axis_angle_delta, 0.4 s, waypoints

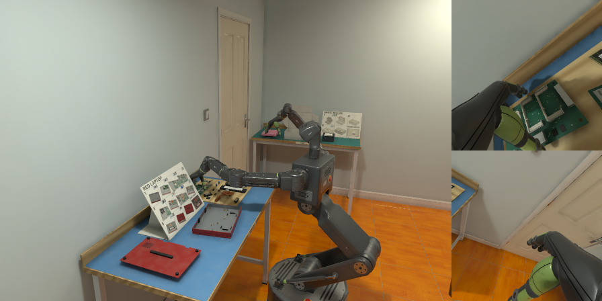R 481 -363 317, 0 0 -100, 100 0 0, 96, tips 15 -12 123, 21 106 124, 4 106 125, -13 107 122, -28 104 102. L 703 279 43, -1 0 -100, -97 -25 1, 96, tips 15 12 123, 24 -105 124, 6 -106 125, -10 -41 66, -22 -39 60. Base. Camera -582 1745 877, 56 -78 -29, -81 -58 0

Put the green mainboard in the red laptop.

right position: 0.0 0.0 0.0
left position: -0.1 0.0 -1.1; thumb: 0.0 -0.3 0.1; index: 0.0 0.3 0.0; middle: 0.0 0.2 0.0; ring: 0.0 0.0 0.0; little: 0.1 0.0 0.1
base: 0.0 0.0 0.0
